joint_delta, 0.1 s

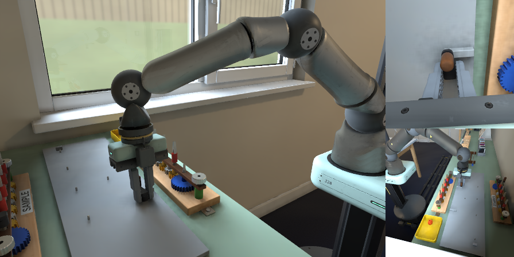R joints 6 51 -15 63 19 70 67, 682 -134 823, 0 11 -99, -100 -1 0, 17. Torso joints 386. Camera 863 333 1143, -52 -79 -33, -84 55 0

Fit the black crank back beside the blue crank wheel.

R493480492490488527511483
